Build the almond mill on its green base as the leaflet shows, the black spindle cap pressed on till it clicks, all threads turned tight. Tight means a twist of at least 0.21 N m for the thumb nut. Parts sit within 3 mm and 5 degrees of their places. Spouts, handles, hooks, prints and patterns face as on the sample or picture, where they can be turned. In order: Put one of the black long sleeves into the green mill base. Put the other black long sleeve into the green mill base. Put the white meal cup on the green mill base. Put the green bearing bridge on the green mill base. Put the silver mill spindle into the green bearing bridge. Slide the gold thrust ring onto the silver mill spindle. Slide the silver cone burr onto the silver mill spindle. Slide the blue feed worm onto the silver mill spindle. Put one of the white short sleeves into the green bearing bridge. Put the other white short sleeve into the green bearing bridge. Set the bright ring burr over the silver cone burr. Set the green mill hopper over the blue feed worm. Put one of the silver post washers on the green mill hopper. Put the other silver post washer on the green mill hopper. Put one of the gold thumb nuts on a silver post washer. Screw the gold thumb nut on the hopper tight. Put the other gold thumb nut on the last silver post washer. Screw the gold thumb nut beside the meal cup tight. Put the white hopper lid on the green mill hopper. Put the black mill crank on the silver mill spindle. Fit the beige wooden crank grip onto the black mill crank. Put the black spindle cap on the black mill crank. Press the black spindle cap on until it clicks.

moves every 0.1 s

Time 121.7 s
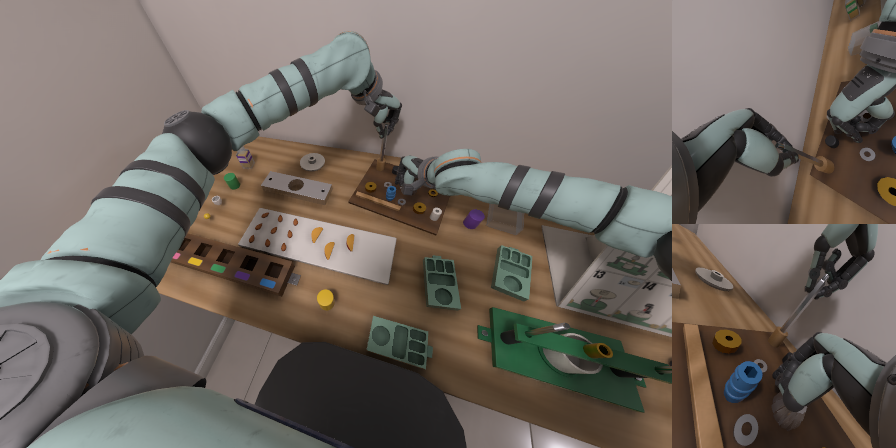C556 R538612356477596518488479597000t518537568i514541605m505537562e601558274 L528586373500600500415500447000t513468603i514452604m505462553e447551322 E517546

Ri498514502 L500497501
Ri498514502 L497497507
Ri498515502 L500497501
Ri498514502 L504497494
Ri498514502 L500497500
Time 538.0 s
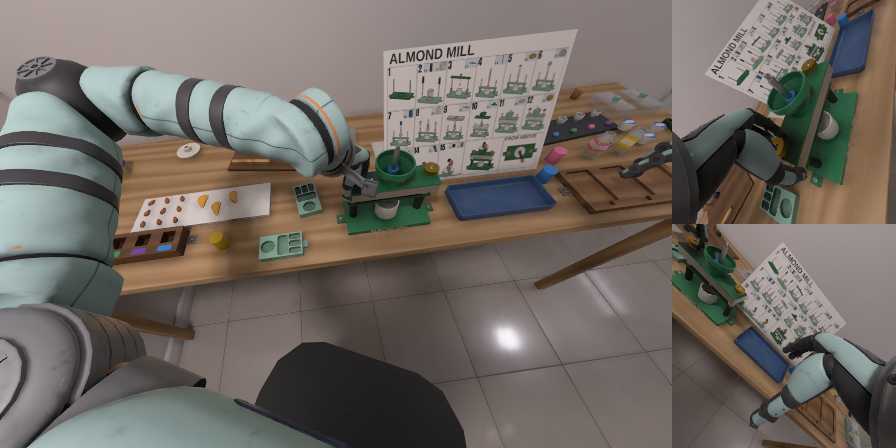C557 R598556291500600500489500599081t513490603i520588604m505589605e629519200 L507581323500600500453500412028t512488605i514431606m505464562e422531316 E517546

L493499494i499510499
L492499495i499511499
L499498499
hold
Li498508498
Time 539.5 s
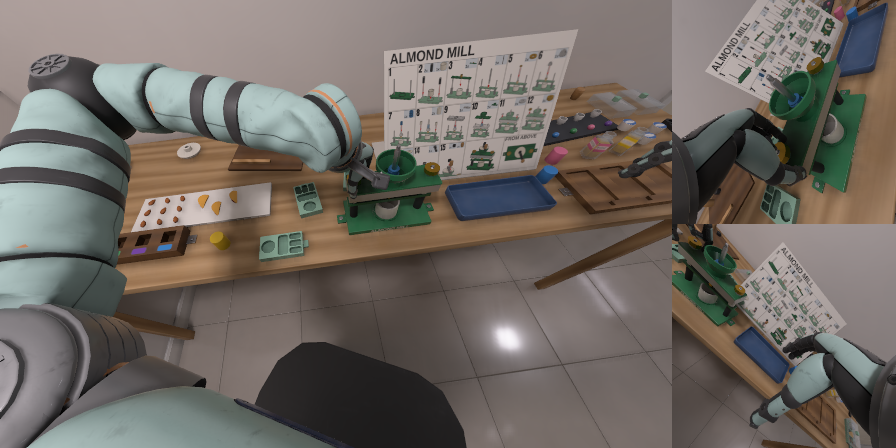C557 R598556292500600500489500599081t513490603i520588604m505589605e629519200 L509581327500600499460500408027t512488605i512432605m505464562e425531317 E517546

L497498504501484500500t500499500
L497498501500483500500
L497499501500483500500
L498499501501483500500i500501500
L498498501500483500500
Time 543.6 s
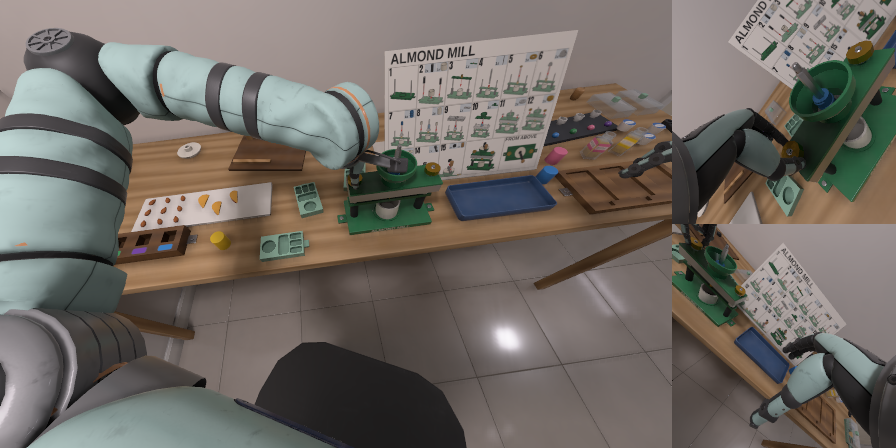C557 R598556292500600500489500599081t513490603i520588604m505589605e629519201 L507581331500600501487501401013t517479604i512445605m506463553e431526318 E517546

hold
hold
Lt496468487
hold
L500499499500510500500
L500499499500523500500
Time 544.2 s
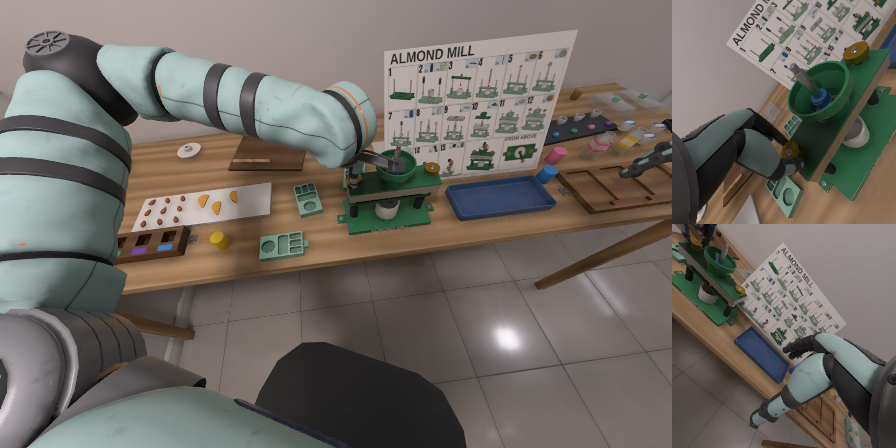C557 R598556292500600500489500599081t513490603i520588604m505589605e629519201 L507581331499600501481500402013t516479604i512444605m506462553e428527318 E517546

L499498499500521499500e480519498
L499498499500510499500
Lt495469486i506531485
hold
hold
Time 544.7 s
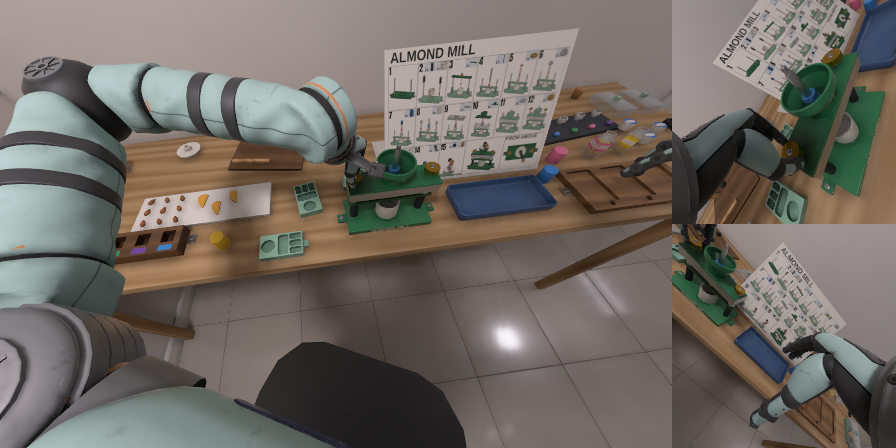C557 R598556292500600500489500599081t513490603i520588604m505589605e629519200 L507581331500600501463501407013t517479604i512444605m506462553e423531317 E517546

hold
L500498499500505500500
L500498499500515500500t494469487
L499498499500519500500
L498498500500512500500
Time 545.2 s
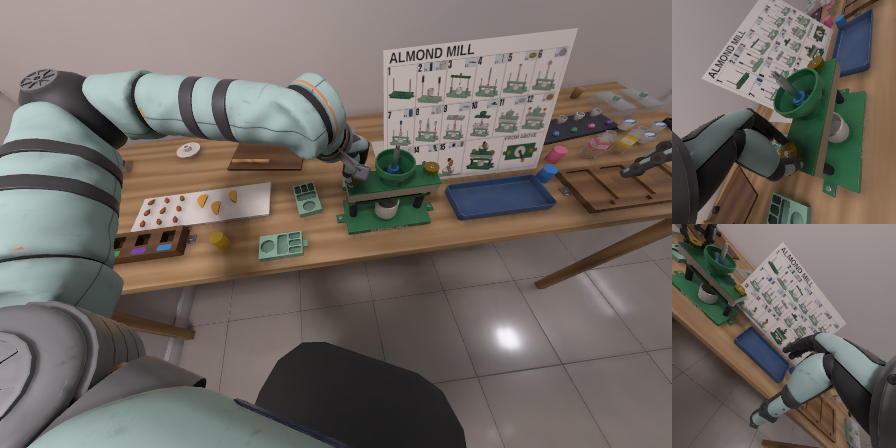C557 R598556292499600500489500599081t513490603i520588604m505589605e628519201 L507581330500600500446500416012t516478604i513445605m506463553e419534316 E517546

hold
hold
Lt493469487
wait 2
L498499500
hold
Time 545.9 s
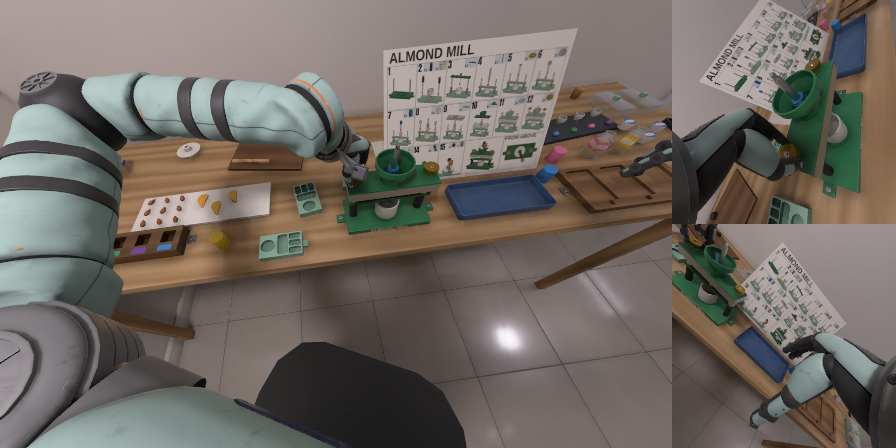C557 R598556292500600500489500599081t513490603i520588604m505589605e629519201 L508581330500600500445500416011t515478604i513445605m506463553e419534316 E517546

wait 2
Lt498473490i505528487
Lt496487497i502513496
Lt500501500i500499500
hold
Lt499501499i500498500
Lt498501500i500498500
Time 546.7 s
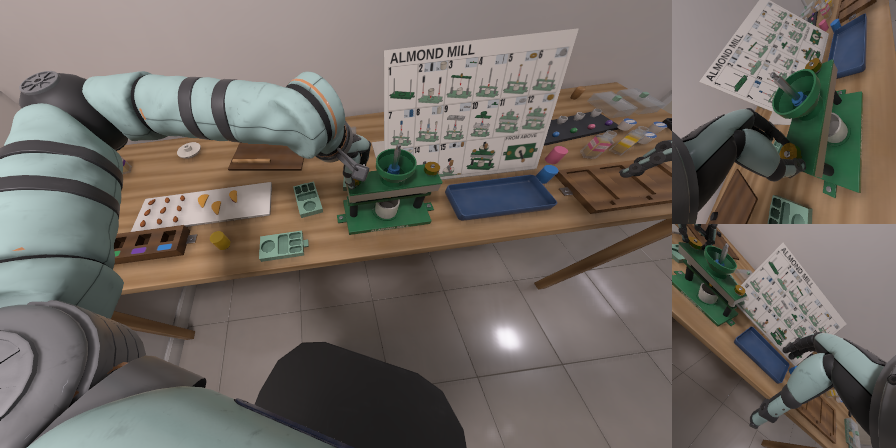C557 R598556292500600500489500599081t513490603i520588604m505589605e629519201 L508581330500600500445500417015t516481605i513443605m506463553e419534316 E517546

Lt498503500i500497500
Lt497508500i500491500m500501504
Li500493500m500501506
Lt498504500m500501506
Lm500500505
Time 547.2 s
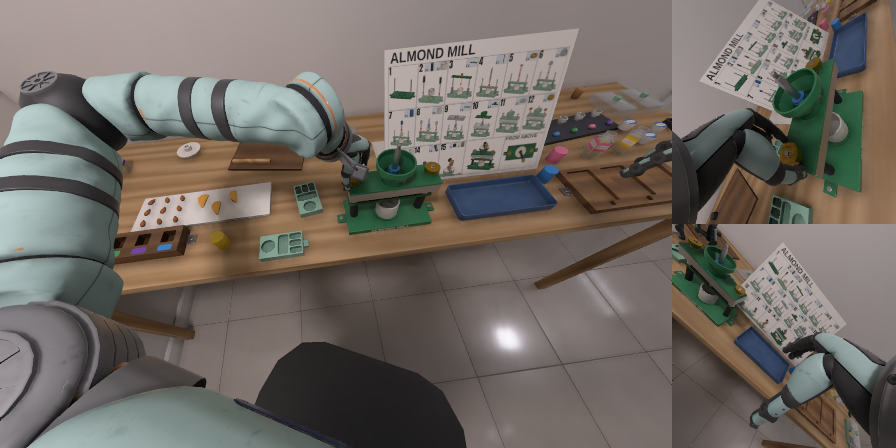C557 R598556292500600500489500599081t513490603i520588604m505589605e629519200 L507581331500600500445500417026t513488604i513435605m506464558e419534316 E517546

Lt500499500m500500504
Lt500499500
hold
hold
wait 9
L498498499500496500500
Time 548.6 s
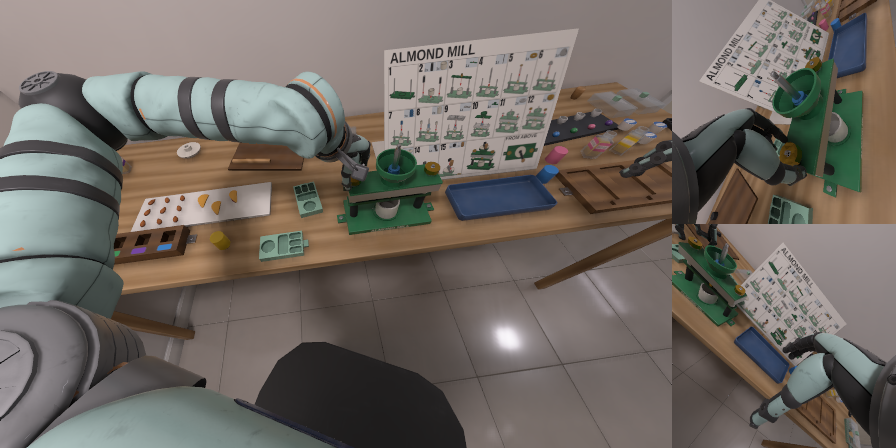C557 R598556292500600500489500599081t513490603i520588604m505589605e629519200 L507581331500600500446500416025t513487605i513435605m506464562e419534316 E517546

L497498500500491500500
L498498500501487500500
L499499500501485500500
L499499499500483500500
L498498499500482500500
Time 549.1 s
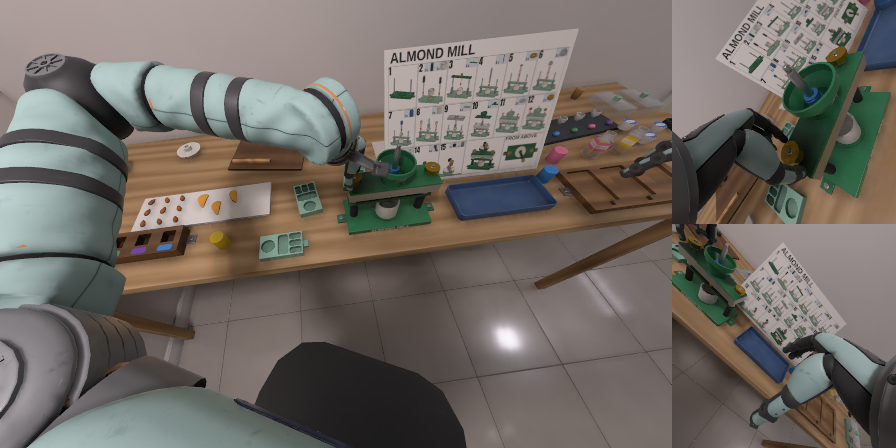C557 R598556292500600500489500599081t513490603i520588604m505589605e629519200 L507581331500600500471500404025t513487605i513435605m506464562e424531317 E517546

L499498499500482500500
L499498500500482500500
L499498500500482500500
L499498499500482500500
L498499499500483500500
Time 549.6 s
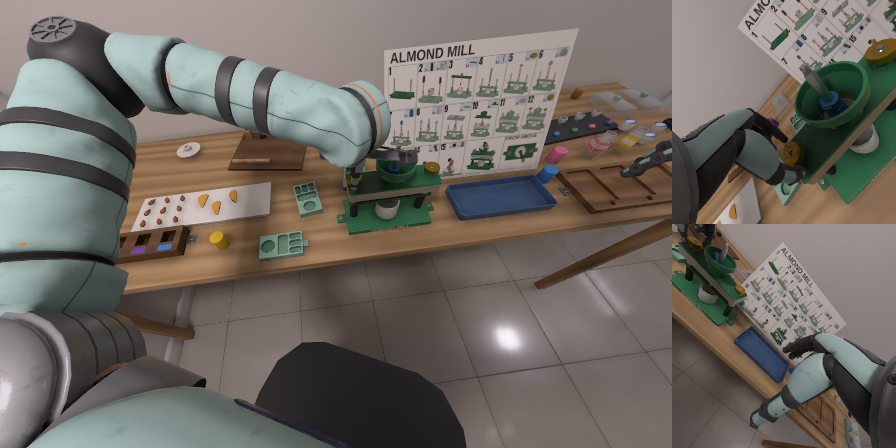C557 R598556292500600500489500599081t513490603i520588604m505589605e629519200 L506581331500600500506500400025t513487605i513435605m506464562e434524318 E517546

L498499499500485500500
L499498500500488500500
L499498499500492500500
L499498499500496500500
hold
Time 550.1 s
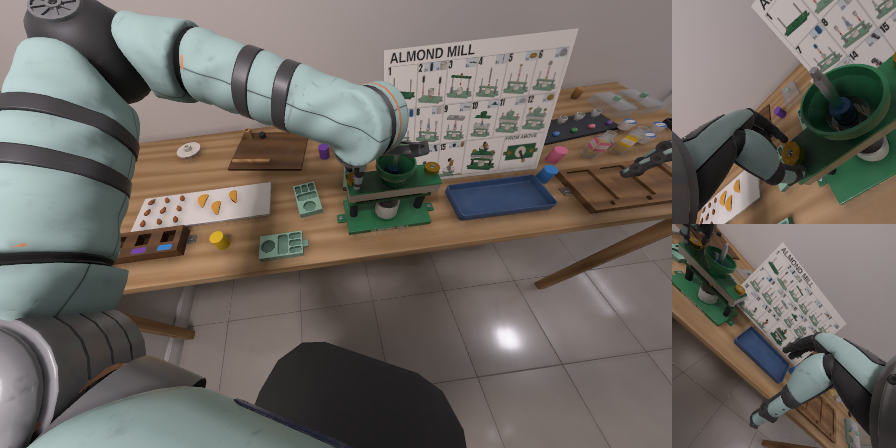C557 R598556292500600500489500599081t513490603i520588604m505589605e629519200 L506580331500600500522500402025t513487605i513435605m506464562e439519317 E517546

hold
L499499499
L500500498t500497500i500503500
Lt500495500i500505500
Lt500495500i500505500
L499498499t500495500i500505500
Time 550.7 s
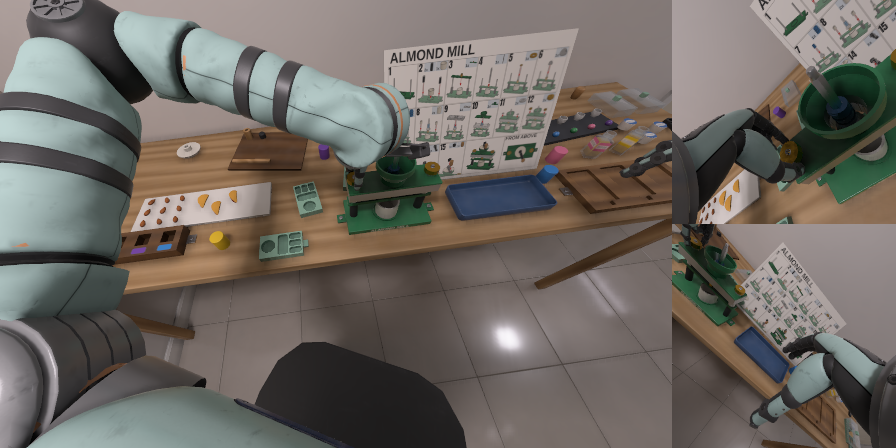C557 R598556292500600500489500599081t513490603i520588604m505589605e629519200 L507581331500600500522500402019t513483605i513439605m506464562e440520317 E517546

Lt500496500i500505500
Lt500496500i500505500
Lt500501500i500505500
Lt500495499i501506499
Lt501482495i502517494m500500498
Lt503471489i505527488m500500497
Lt503468487i505529486
L499498499t504468487i506529486m500500497
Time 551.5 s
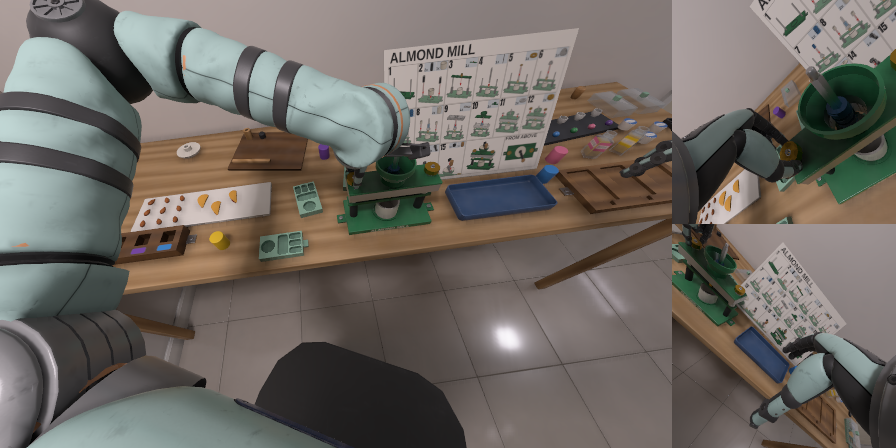C557 R598556291500600500489500599081t513490603i520588604m505589605e629519200 L507581331500600500522500402012t512479604i513445605m506464559e440519317 E517546

Lm500500497
hold
Lm500500497
hold
hold
L499498499500503500500m500500498
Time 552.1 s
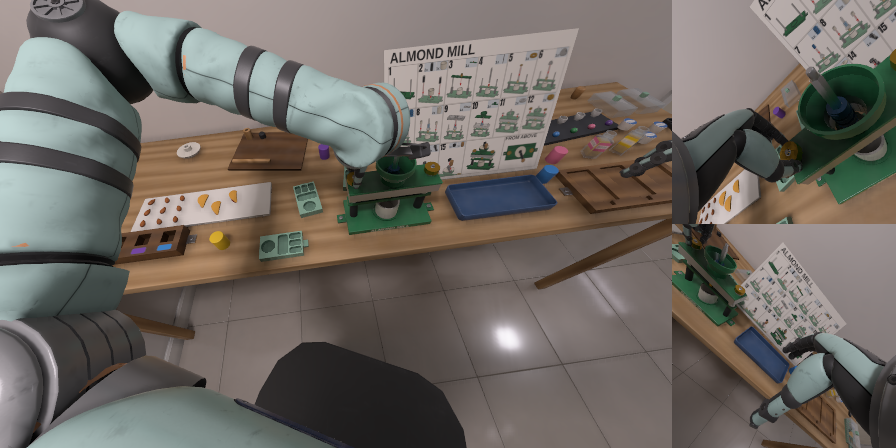C557 R598556291500600500489500599081t513490603i520588604m505589605e629519200 L507581331500600500521500402012t512479604i513445605m506464555e440519317 E517546

L499498499500518500500
L498498499500529500500
L498498500501520500500m500499499
hold
hold
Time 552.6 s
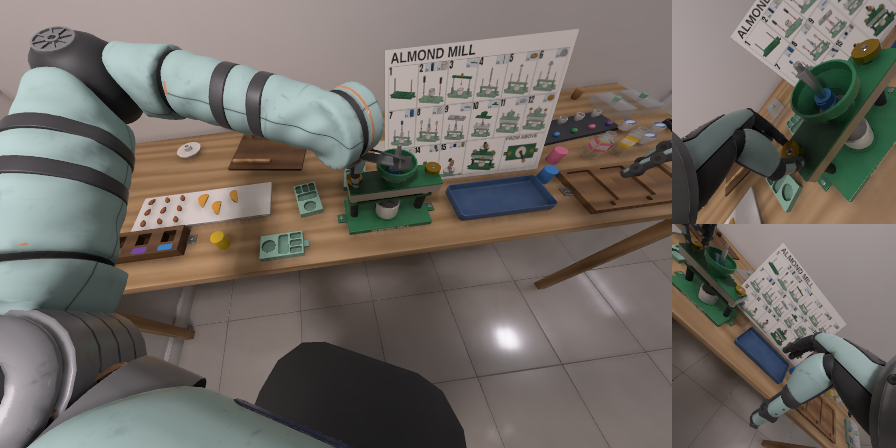C557 R598556292500600500489500599081t513490603i520588604m505589605e629519200 L507581331500600501492501400012t518478604i513445605m506463553e432526318 E517546

Lt497470487
hold
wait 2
L500498499500506500500
L500498499500514500500
L500499499500513500500t496470487
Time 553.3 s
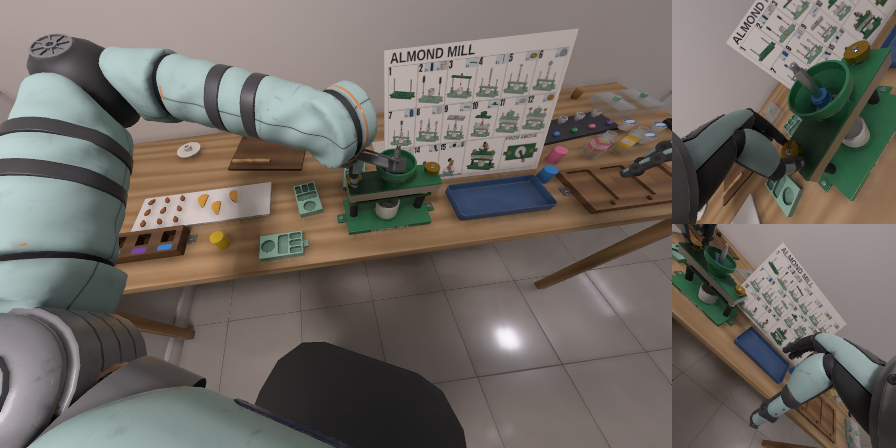C557 R598556292500600500489500599081t513490603i520588604m505589605e629519200 L507581331499600501482500402012t518478604i512445605m506463553e429528318 E517546

hold
L499498499
hold
Lt494470488i506530486
hold
Lt493470487
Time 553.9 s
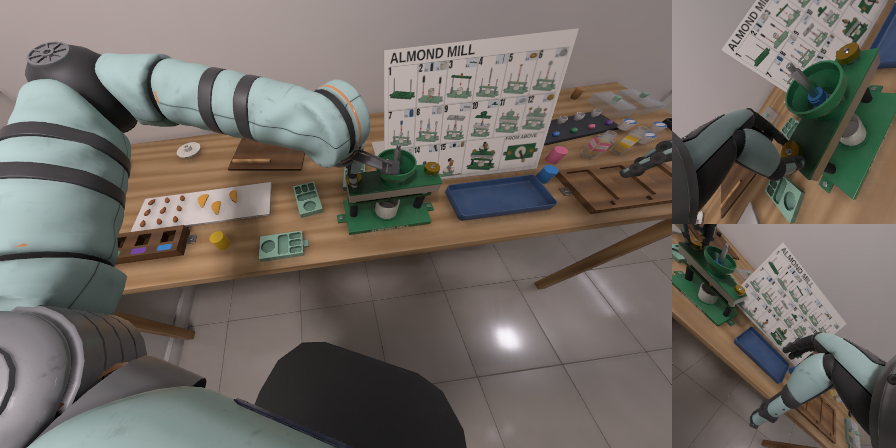C557 R598556292500600500489500599081t513490603i520588604m505589605e629519200 L507581331499600501478500402012t518478604i512445605m506463553e427529318 E517546

L500499499500503500500
L500499499500511500500
L499498499500515499500
L499498499500510499500t492471488i506531485
hold
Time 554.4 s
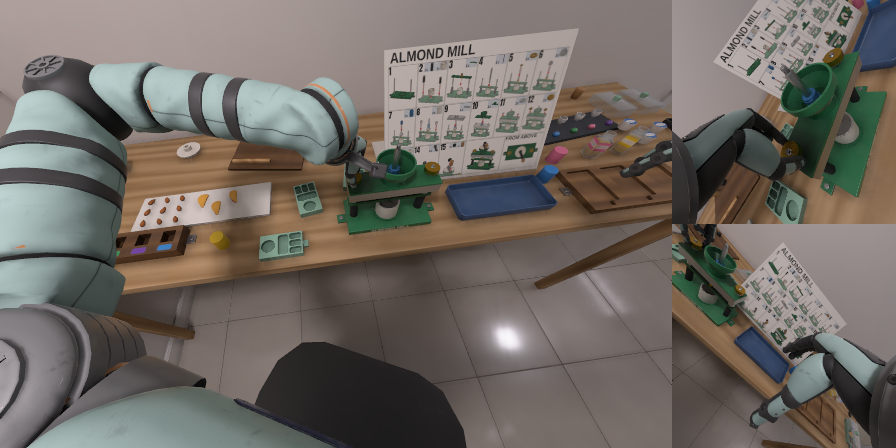C557 R598556292500600500489500599081t513490603i520588604m505589605e629519200 L507581331500600501464501407012t518478604i512444605m506463553e424531317 E517546

hold
Lt491470487
L499499499499508500500
L499499499499516500500
L498499499500513500500
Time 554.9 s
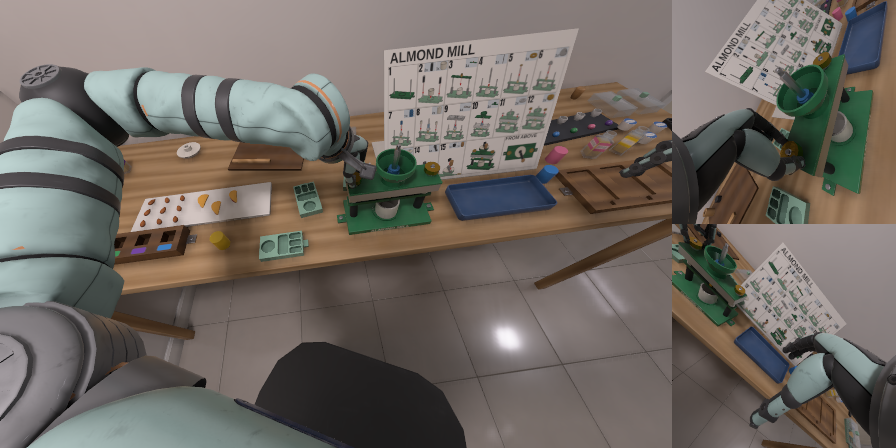C557 R598556292500600500489500599081t513490603i520588604m505589605e629519200 L507581331500600500452500412012t518478604i512444605m506463553e421533316 E517546

Lt490471487i506531484
hold
hold
L499498499500502500500
L499499499500509500500
L499499499500516500500t489470487i506532484
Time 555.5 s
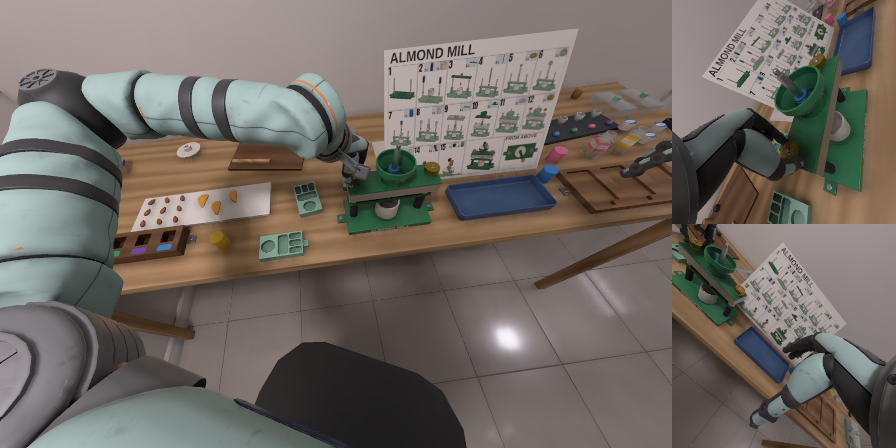C557 R598556292500600500489500599081t513490603i520588604m505589605e629519200 L507581331500600500446500416012t517478604i512444605m506463553e419534316 E517546

L499498499500512500500
L499498499500505500500
hold
Lt488470487
hold
hold
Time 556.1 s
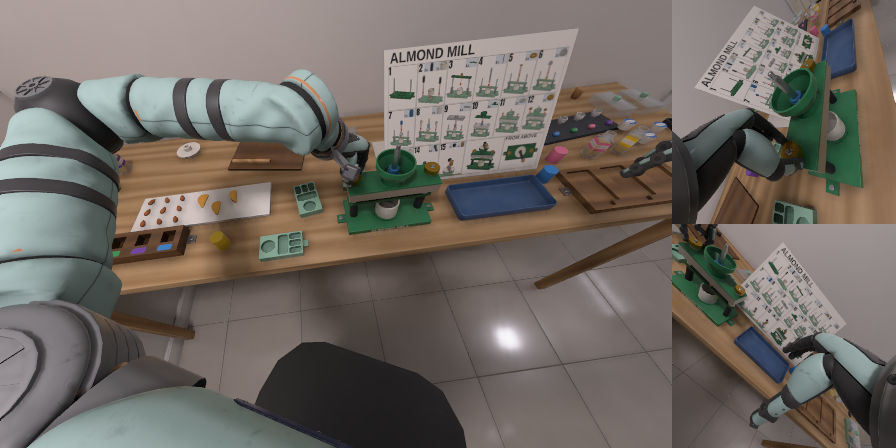C557 R598556292500600500489500599081t513490603i520588604m505589605e629519200 L507581331499600500438500421013t515479604i512444605m506463553e417535315 E517546

Lt495473490i505528487
Lt495489497i502513496
Lt501500500i500499500
L499499499t500501500
Lt499502500i500498500
Lt498502500i500499500
Lt498505500i500496500
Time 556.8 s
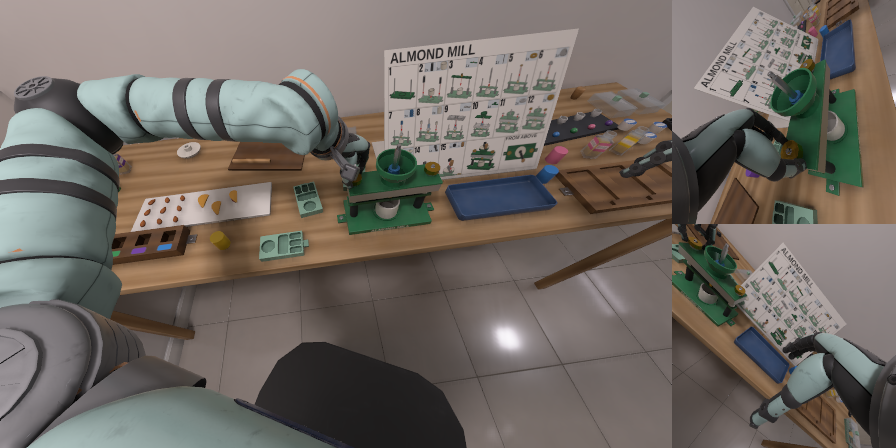C557 R598556292500600500489500599081t513490603i520588604m505589605e629519200 L507581331499600500437500422017t517481605i512441605m506463553e417535315 E517546

Lt497508500i501492500m500501504
Lt497506500m500501506
Lt497503500i500496500m500501506
Lm499500505
Lt499499500i500501500m499500504
